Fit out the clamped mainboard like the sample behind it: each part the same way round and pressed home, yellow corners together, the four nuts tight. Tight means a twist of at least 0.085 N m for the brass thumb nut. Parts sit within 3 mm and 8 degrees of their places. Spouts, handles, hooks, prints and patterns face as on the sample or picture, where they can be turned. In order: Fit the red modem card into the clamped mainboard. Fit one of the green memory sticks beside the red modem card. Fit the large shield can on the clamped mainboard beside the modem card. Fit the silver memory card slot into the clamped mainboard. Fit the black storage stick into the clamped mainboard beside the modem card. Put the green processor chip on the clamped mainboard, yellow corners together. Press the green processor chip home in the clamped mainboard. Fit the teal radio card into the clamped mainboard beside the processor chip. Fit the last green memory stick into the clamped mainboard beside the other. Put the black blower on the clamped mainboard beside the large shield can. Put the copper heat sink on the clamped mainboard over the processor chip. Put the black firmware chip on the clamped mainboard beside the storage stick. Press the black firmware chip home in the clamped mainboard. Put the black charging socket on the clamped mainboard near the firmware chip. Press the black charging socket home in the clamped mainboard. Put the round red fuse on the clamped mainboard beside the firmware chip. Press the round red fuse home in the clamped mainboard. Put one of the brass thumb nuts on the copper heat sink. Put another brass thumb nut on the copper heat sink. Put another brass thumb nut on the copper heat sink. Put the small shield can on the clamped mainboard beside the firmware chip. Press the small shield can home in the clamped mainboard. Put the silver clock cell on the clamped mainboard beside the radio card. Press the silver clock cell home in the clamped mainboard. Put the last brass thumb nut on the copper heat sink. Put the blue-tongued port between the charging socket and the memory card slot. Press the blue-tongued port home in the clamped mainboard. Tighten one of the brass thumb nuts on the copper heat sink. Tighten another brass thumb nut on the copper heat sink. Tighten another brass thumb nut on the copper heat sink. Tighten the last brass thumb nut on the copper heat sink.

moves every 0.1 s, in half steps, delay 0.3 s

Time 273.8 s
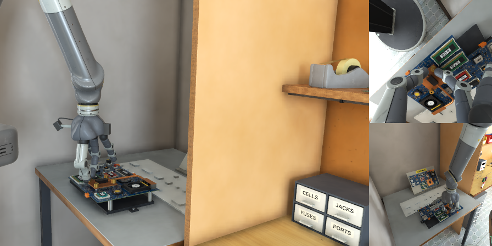C510 R435589514500600501516499599012t500483676i530625657m500518679r470624657e396433491

R458504480t500505498
R505502467t500503499
R549498472
R554500497
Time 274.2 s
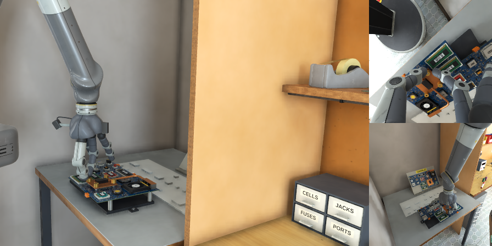C510 R430589518500600500516500599010t500481677i530625657m500514678r470624657e392433492

R540504523
R497504534m500495498
R452498526m500499499
R441500502t500502500
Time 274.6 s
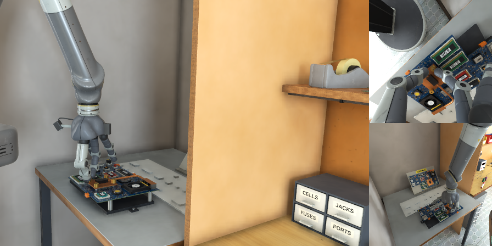C510 R436589514500600501516499599011t500484676i530625657m500518679r470624657e396433490

R460504481t500504499
R505502467
R547498471e524502499
R556500498t500499500
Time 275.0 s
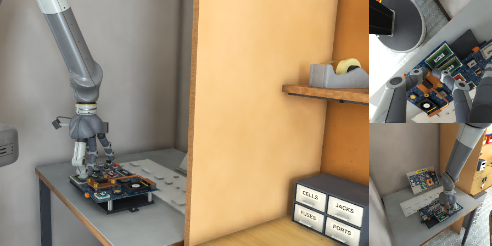C510 R430589518500600500516500599009t500482676i530625657m500514678r470624657e392433492

R541504524t500499500
R500504533m500497500
R454498527
R444494513t500502499
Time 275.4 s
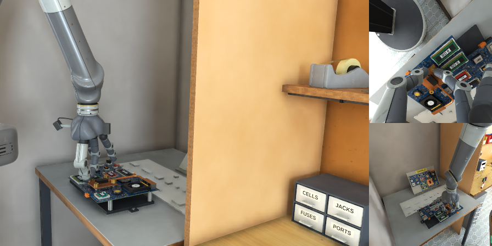C510 R435589514500600501515499599010t500484676i530625657m500517678r470624657e396433491

R463492509t500504499
R493488503
Rt500501500m500501500
hold
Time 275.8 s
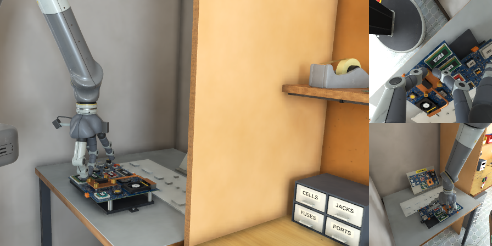C510 R430589519500600500516500599010t500481676i530625657m500514678r470624657e391433493

hold
hold
R507494493500456500500t500504500m500495500
R515492488500412500500
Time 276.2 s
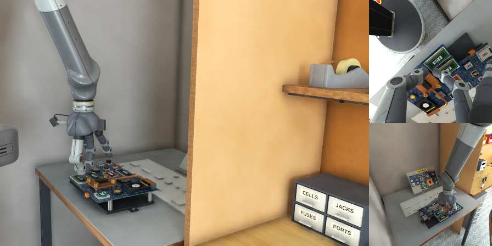C510 R429587519500600500516500599008t500483676i530625657m500514678r470624657e390432491

R521498485500398500500t500504500m500495500
R519506486500406500500t500504500m500495500
R510508492500442500500t500504500m500496500
R504508498t500501500m500498499
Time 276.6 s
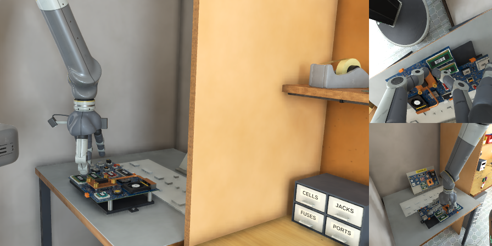C510 R431587518500600500483500599003t500485676i530625657m500512678r470624657e393431488

R500510500t500503499i500497502m500495498r500497503
R500516500t500503499i500495504m500494498r500495504
R498520499500500500500i500493506r500494505
R498526499500508500500i500492506r500493505
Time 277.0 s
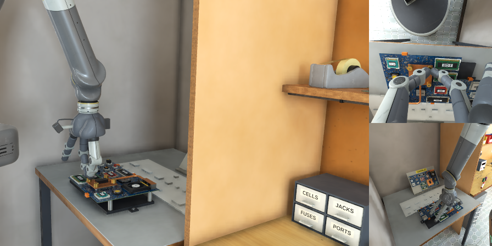C510 R433588516500600500441500581000t500488676i530625657m500509679r470624657e399431486

R501528498499546502500i500492506r500495504e498518532
R501528498499586502500r500495504e487520542
R500528500497606501500i500496503r500496503e484520542
R501528498497610501500r500496503e484520542
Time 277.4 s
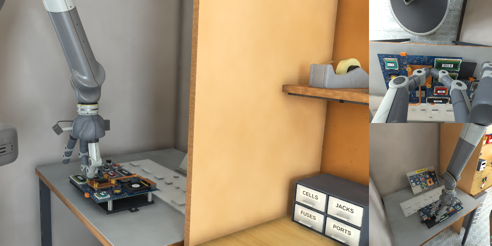C510 R433589516500600501443500582000t500489675i530618663m500508677r470619661e399432488

R501528498500608500500r500496503e484520542
R497526501500608500500
R494526501499610502500
R493524503500610500500i500499500
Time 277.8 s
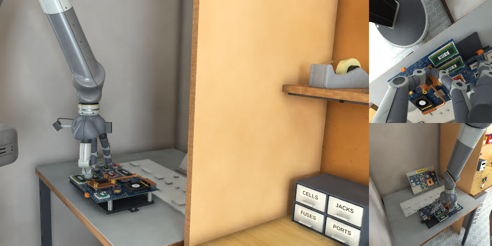C510 R434589516500600500512500599000t500489674i530612667m500509678r470613665e394433493

R494524506500608500500
R495524508502610501500
R496522509503610499500e468530546
R499524509501602498500e465534547
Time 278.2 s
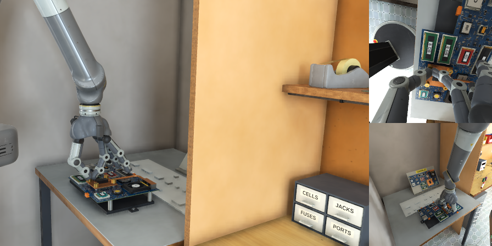C510 R435590515500600499581500559000t500492673i530611668m500510679r470611668e387436499

R500524507499564497500e482528536
R502524511501524498500
hold
hold
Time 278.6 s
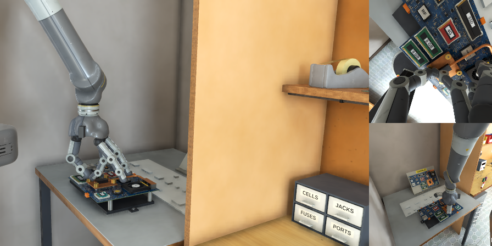C510 R434589514499600500599501484000t500493673i530610668m500511679r470611668e379440505

R503524509498548499500
R503524509498594499500
R503524509499608497500
R508524510499608497500
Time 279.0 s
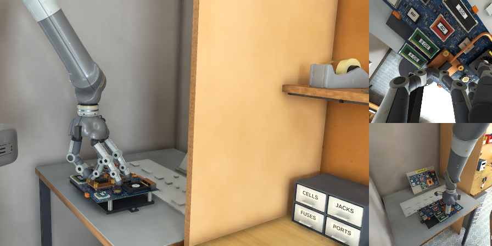C510 R434589514499600500597501475000t500493672i530610668m500511679r470611668e378440506

R511522509499610497500e454560556
R513522509498604496500
R516522505498566496500
hold
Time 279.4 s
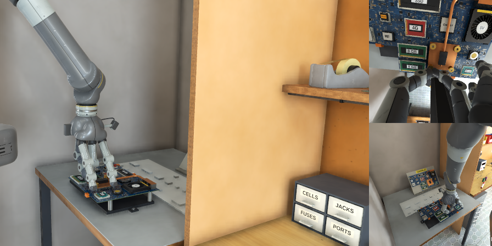C510 R432590514498600500554501416000t500493672i530610668m500511679r470611668e369446512

hold
hold
R517508499t500497503i500502499m500493497r500501499
R517496499t500494503i500507496m500498498r500506495
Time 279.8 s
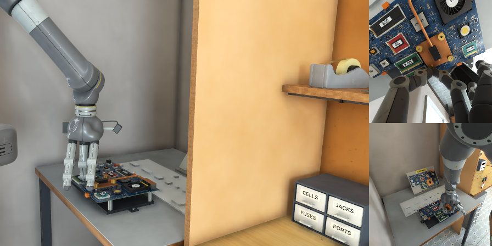C510 R431590515499600501508501400000t500493672i530610668m500511679r470611668e362452517

R514490500t500492503i500510493m500502499r500512491
R508488503498500499500t500492502i500512491m500505500r500513490
R503478502500482500500m500505500
R506472499501460498500
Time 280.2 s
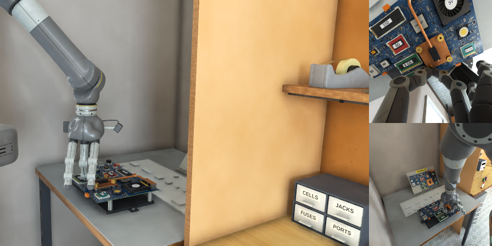C510 R433589515499600500509500400000t500492674i530613666m500509678r470612667e362452517

R516472498500432500500
R523478498500408500500t500499500
R530486498500398500500
R533490497500396500500
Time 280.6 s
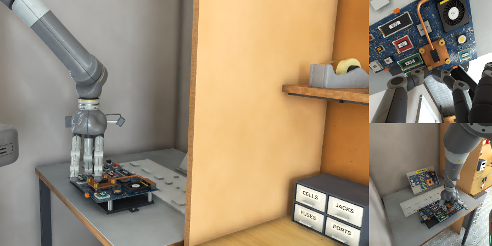C510 R434584515500600500523500403006t500484676i530625657m500514678r470624657e363447513

R533496497500396500500
R533500497500396500500
R533502497500398500500
R530504498500398500500
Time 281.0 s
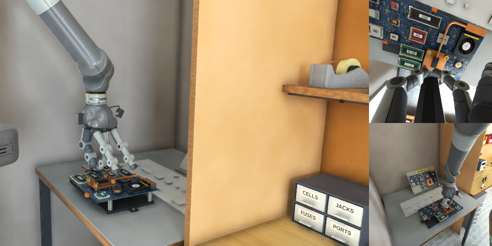C510 R440581515500600500583500444008t500483676i530625657m500514678r470624657e375438503

R530506498500396500500e548496486
R532510499500396500500
R532514499500398500500
R531516496501398498500
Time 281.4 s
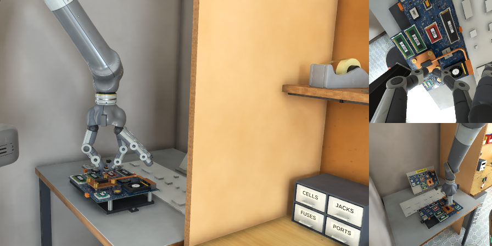C510 R447581514500600500598500521008t500483676i530625657m500514678r470624657e388435497

R529518495501404498500
R525520497500414500500
R514514500500448500500
hold
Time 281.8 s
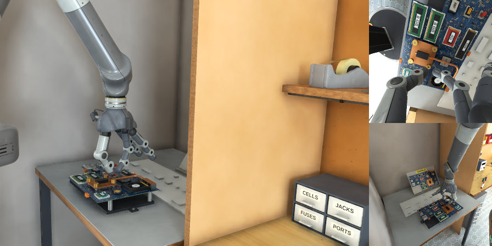C510 R454584514500600500554500584008t500483676i530625657m500514678r470624657e399435494

hold
hold
R500508500
R500516500
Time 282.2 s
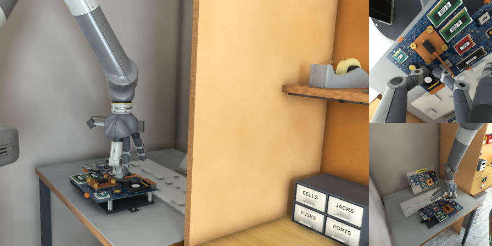C510 R458587513500600500515500599008t500483676i530625657m500514678r470624657e406436493

R501516506
R498510511
R469506511
R443502506e467490500
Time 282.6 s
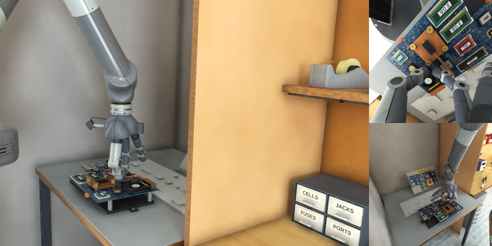C510 R458588513500600500516500599008t500483676i530625657m500514678r470624657e407437493

R444502487
R469506475
R524502470t500503499
R558500480
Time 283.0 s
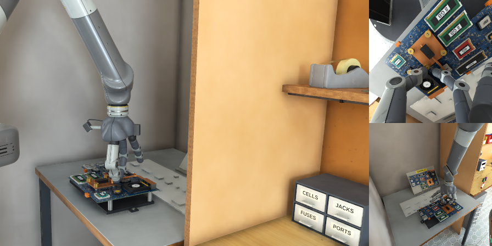C510 R454589514501600500516500599012t500479677i530625657m500514678r470624657e404436494

R551502507t500501500
R517502533m500493498
R473498535m500498499
R444498516m500499500
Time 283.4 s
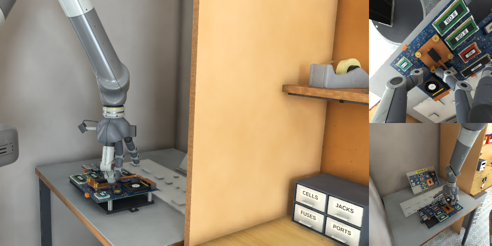C510 R455589510500600500516500599014t500483676i530625657m500520680r470624657e406436492

R445500488
R471506474
R524504470t500503499
R558500480
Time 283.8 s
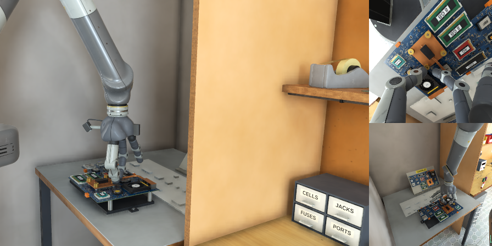C510 R451589514500600500516500599011t500480677i530625657m500514678r470624657e403436493

R552500508
R518500531m500493498
R474498533m500498499e476502518
R444500516
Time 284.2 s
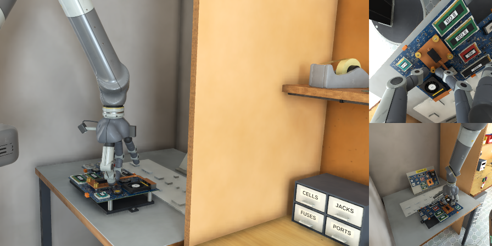C510 R455590510500600500516500599014t500483676i530625657m500520680r470624657e406436492

R445502488t500501500
R470506473t500504499m500501500
R524502470
R558500480t500501500
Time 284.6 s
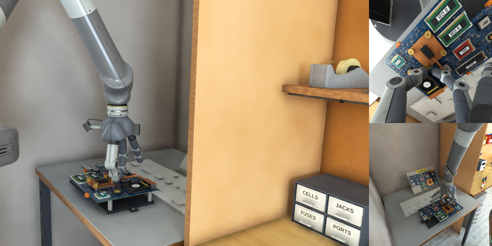C510 R453589514501600500516500599011t500480677i530625657m500514678r470624657e404436494

R552502508m500494499
R519502534m500493498
R473498535m500498500
R442498515
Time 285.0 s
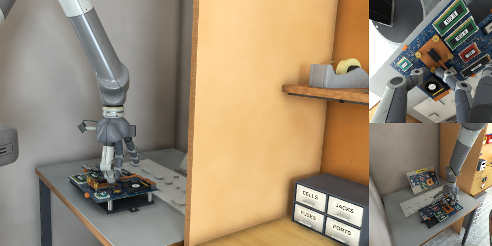C510 R455589510500600500516500599014t500483676i530625657m500520679r470624657e406436492

R445502488
R470508473
R525504469
R558500480
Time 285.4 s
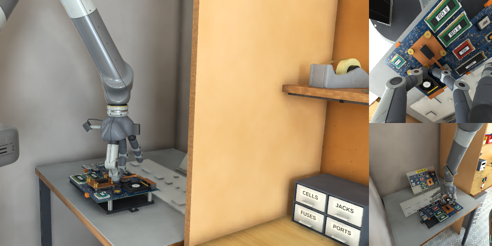C510 R453589514501600500516500599011t500480677i530625657m500514678r470624657e404436494

R552500508m500494498
R520500532m500492497e501514524
R474498533m500498499e476502518
R441500517e466490502
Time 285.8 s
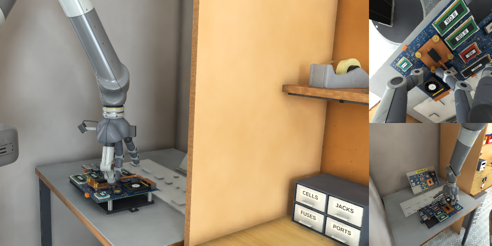C510 R455590510500600500516500599014t500483676i530625657m500520680r470624657e407436492

R445500488e477486488
R472506473e498492484
R526504471
R558500480
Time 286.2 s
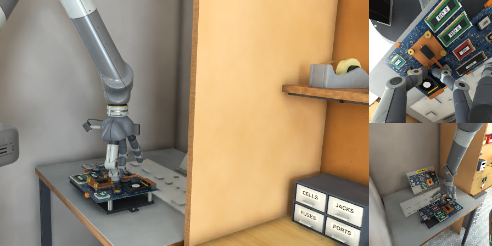C510 R453589514500600500516500599011t500480677i530625657m500514678r470624657e404436494

R551500507
R517502533m500494499
R473500535m500498500
R444500516
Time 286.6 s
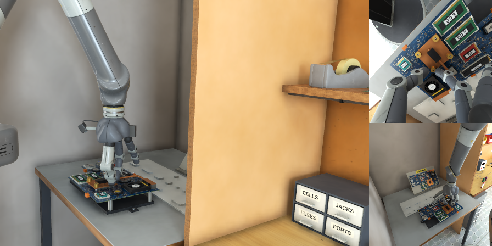C510 R455589510500600500516500599013t500483676i530625657m500520679r470624657e406436493

R445500488
R472506473
R525502469
R558500480m500501500
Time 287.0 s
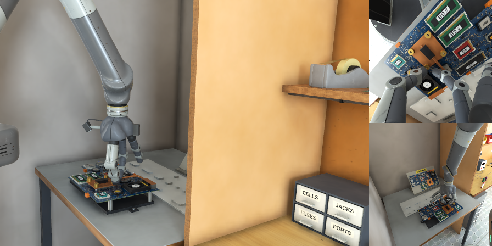C510 R453589514500600500516500599012t500479677i530625657m500514678r470624657e404436494

R552502508m500494498
R520502532m500493497
R473498535m500498499
R441498517
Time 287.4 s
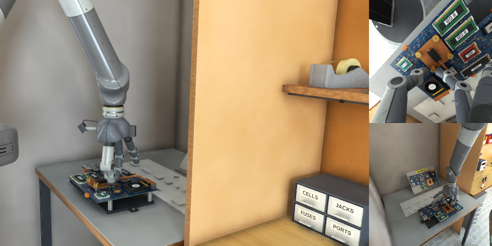C510 R455589510500600500516500599014t500483676i530625657m500520680r470624657e406436492

R445500488
R474508471
R528504468e519502493
R558500480e528512504
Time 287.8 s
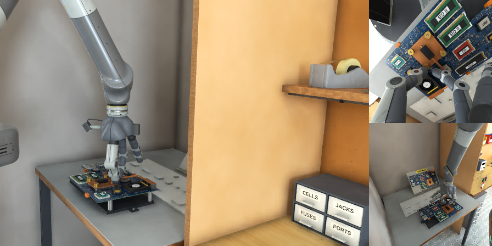C510 R453589514500600500516500599011t500480677i530625657m500514678r470624657e404436494

R551500509
R519502534m500493499
R474500533m500498500
R442498515
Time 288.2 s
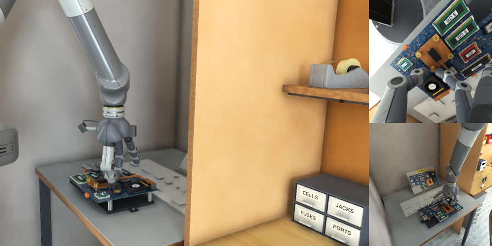C510 R455589510500600500516500599013t500483676i530625657m500520679r470624657e406436493

R445500488
R472506473
R527502470
R558500480
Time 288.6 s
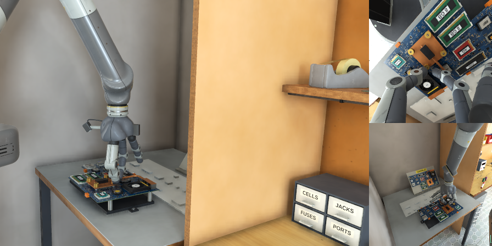C510 R451589514500600500516500599010t500481677i530625657m500514678r470624657e403436494

R551502507
R517502533m500494498
R473498535m500498499
R444500516
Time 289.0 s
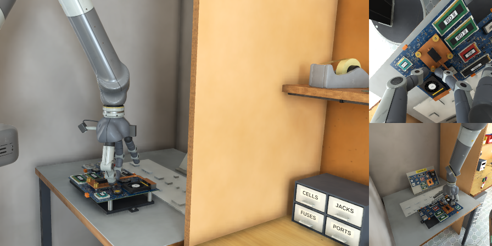C510 R455589510500600500516500599013t500483676i530625657m500519680r470624657e406436492

R448502488m500501500
R474508471m500501500
R525502469e517502492
R557498478
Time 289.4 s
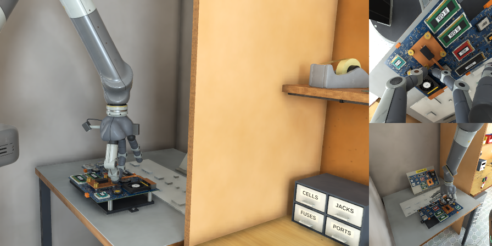C510 R453589515500600500516500599009t500482676i530625657m500514678r470624657e404436494

R549502487m500495499
Rm500494499
Rm500498500
hold
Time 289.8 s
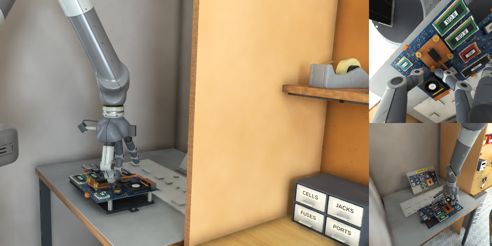C510 R455589510501600500516500599012t500483676i530625657m500519679r470624657e406436492

R502500504
R505500522
R499498538
R471500534
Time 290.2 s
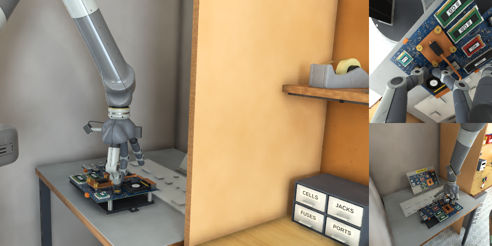C510 R457590509500600500516500599008t500483676i530625657m500514678r470624657e407437493

R445500515
R447500487
R472508470
R525504469
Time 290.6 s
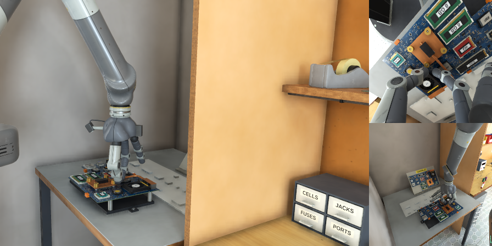C510 R456590515501600500516500599008t500483676i530625657m500514678r470624657e405437495

R558500480
R551502507
R518504531m500495499
R474500533m500499500
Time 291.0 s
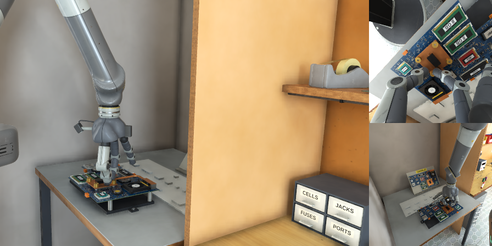C510 R451589511500600500516500599012t500483676i530625657m500519679r470624657e404435492

R443498518
R447500490
R474506471e494492487
R526504467m500501500e517502492
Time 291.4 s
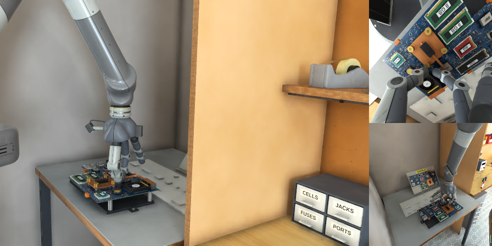C510 R456590515501600500516500599009t500482676i530625657m500514678r470624657e406437495

R558500480
R552502508
R519504534m500494498
R473498535m500498500
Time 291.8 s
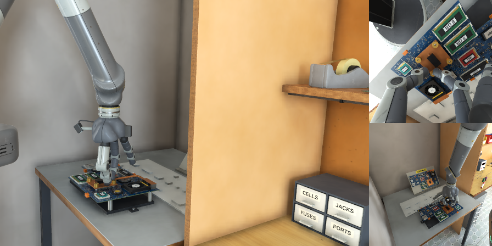C510 R451589511500600500516500599013t500483676i530625657m500519679r470624657e404435492

R441498517m500499500
R447500487
R474508467
R525504469
